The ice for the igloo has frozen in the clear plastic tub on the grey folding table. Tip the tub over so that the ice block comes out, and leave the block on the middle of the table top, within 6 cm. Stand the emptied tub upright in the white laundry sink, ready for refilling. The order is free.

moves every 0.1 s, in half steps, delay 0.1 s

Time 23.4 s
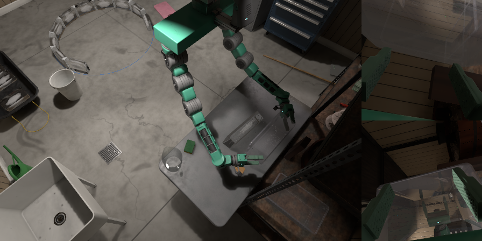C562 R614813347600497499503600496088e510784427 L672813403497496400504600496088e606787526

R522454540502492501500 L467456490504508501500
R516448544505492504500 L463450495507508505500
R509446552509492505500 L456448505510510508500
R502446560512490508500 L448448515515510512500
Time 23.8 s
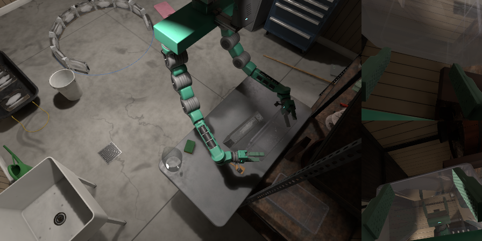C562 R612804351600500499500600500088e506789435 L670803407497499400501600499088e601790531

R490450575518490515500 L439452529519508517500
R478456586525490519500 L428460542525508524500
R468470597530492523500 L420474552530508528500
R462480601533492527500 L415484559533508533500
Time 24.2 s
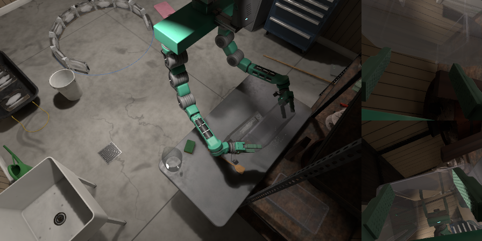C562 R603795363599515501485598515088e499795447 L661795419496514401486598515088e591793541

R455490607538492531500 L408498567536508536500
R450502610542492532500 L404506572539508539500
R449514613544492533500 L402518573540508542500e456504535
R446522615545492535500 L401528575540506544500
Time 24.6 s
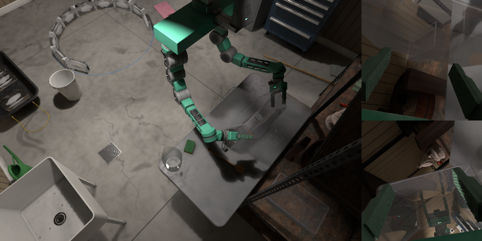C562 R589796381592538508462584539088e492797459 L646795437489537408463585538088e580794550

R446528615547492536500 L400536577541506546500
R449538613547494534500 L403542576541506546500
R452546610548496532500 L407548571539506546500
R455552609546496531500 L410556568539506546500
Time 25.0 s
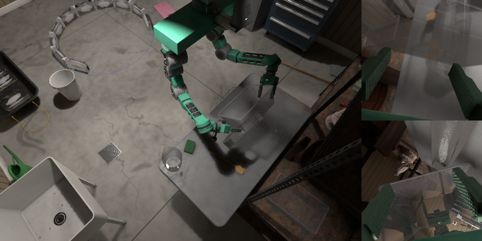C562 R573804400578559522441555560088e488796468 L631803456476558422442556559088e571793557

R459558602545496529500 L414562563535504544500
R466564596543496528500 L418568558533504544500
R470572589542498526500 L424574552530504540500
R477578581539500522500 L433580544527502537500
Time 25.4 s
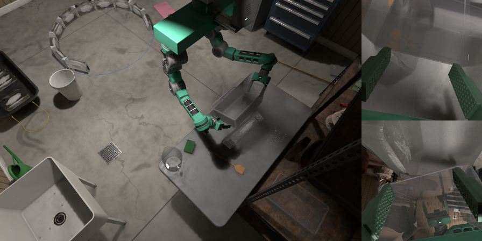C562 R561816415562568539431522569088e485794475 L619816471460568438432524569088e566790560

R486586576534500518500 L440588536522502533500
R494592566529500515500 L448594528519502530500
R501598558523502508500e489520524 L457600519513502524500e497502503
R508600550518502504500 L462602510507500517500
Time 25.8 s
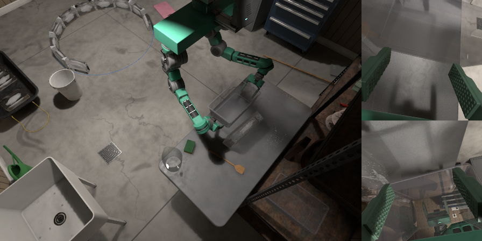C562 R555834425551570550430500571088e483795478 L613834480450570449430501571088e564790561

R511602540 L466604501502500513500
R515596529 L472598490
R519594524 L474596484
R520588522 L474590484
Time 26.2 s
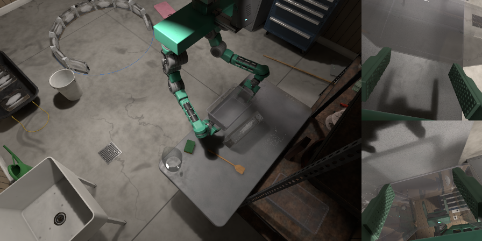C562 R554853427549570552430496571088e483799479 L611854483448569451430498571088e564793561

R520578522 L476580483
R520568522e499504504 L476568483e508524496
R520552522 L476552483
R519540519 L478540486
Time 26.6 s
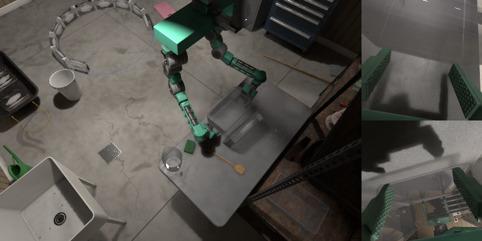C562 R554867427549569552430496571088e484800477 L611867483448569451430498571088e566797560

R512522513 L486524493
R501512503 L496512501
R487504489 L510504514
R475498476499498496492 L525496526
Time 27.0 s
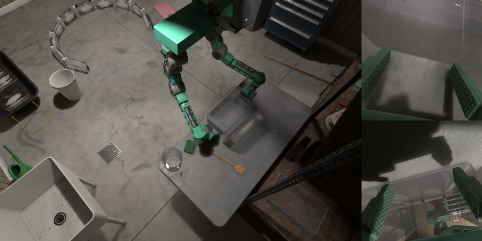C562 R553870427551568553430496571090e485800476 L612870484446568450430497571091e567797559

R473478475480486495500 L535472532503500499500
R478458484461472497481 L538446531506500494500
R483446490450462497500 L539432529510500491500
R483442490448460496474 L541430529510500491500
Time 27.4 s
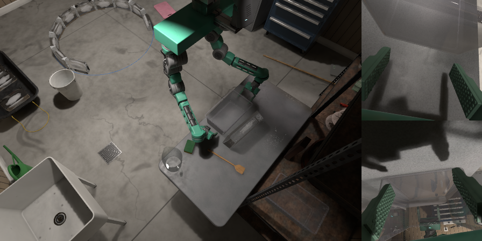C562 R548863423545577545419513557080e483799480 L619861490449571452430497571091e567795559

R482440485448460496500 L543428528510500491500
R483442488448458496483 L544428526510502489500
R491448490455454497500 L546432521512502490500
R498452495458450498495 L552430514510500489500
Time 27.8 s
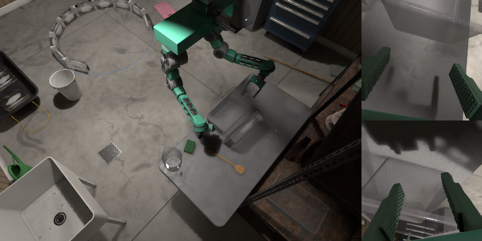C562 R545851420536589527408531522054e479798487 L628846496454578458430497571091e570791558

R508462503468446499500e492496506 L555432511510500491500e533486486
R513470511474442501497 L555434511510500491500e537484486
R517474512478438503500 L558434510510500489500e540474484
R519472513478436503496e504514478 L559432508510500489500e540456484
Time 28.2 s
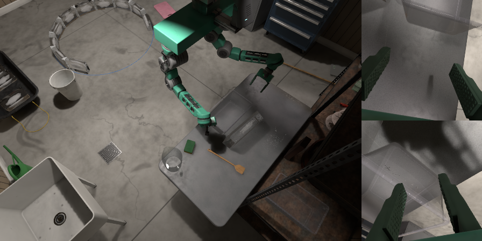C562 R547844422527594520408531478047e478796486 L639832498460584463429497571091e577787555

R519476513480436503500e506522479 L559434508512500490500e542448483
R519478513480440503500 L556436509512500490500e540448484
R516478508484452503500 L547444506508500490500
R510486508489464502500 L532464505505500493500
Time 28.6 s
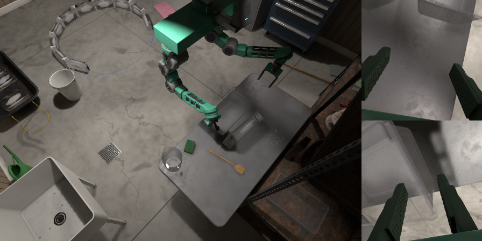C562 R551839424517597516425523438043e478798483 L651819500466589470429497570091e584777552

L514484503
R502496501497494501500
hold
hold
